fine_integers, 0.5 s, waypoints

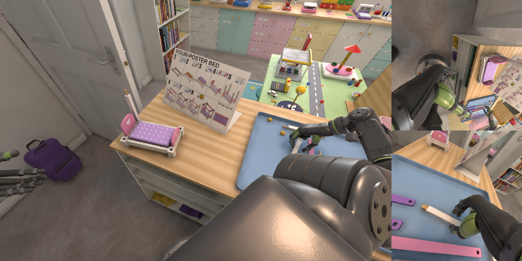R 129 -642 44, -6 19 -98, 97 26 -1, 29, tips 15 25 125, 24 69 126, 7 69 126, -10 40 66, -21 39 59. L 503 173 247, -24 -95 -18, -18 -14 97, 96, tips 15 12 123, 21 -106 124, 4 -106 125, -13 -107 122, -28 -104 102. Base. Head -37 49. Camera 82 -48 618, 52 -39 -76, -61 -80 0
12950,-64248,4441,-18089,-23605,-1707,2875,1502,2506,12466,2376,6874,12560,670,6888,12574,-952,3999,6613,-2147,3935,5935,50310,17253,24711,17214,-3318,-756,9600,1504,1197,12309,2111,-10565,12424,397,-10619,12530,-1256,-10691,12154,-2815,-10438,10221,0,0,0,-6506,8631

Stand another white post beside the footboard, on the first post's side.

13159,-64207,1800,-18087,-23614,-1704,2877,1506,2465,12466,2378,6920,12566,669,6872,12569,-955,3998,6619,-2132,3944,5937,50313,17252,24710,17196,-3313,-758,9600,1501,1196,12309,2112,-10564,12424,397,-10617,12530,-1257,-10692,12154,-2815,-10437,10222,-8,1,2,-6503,8631
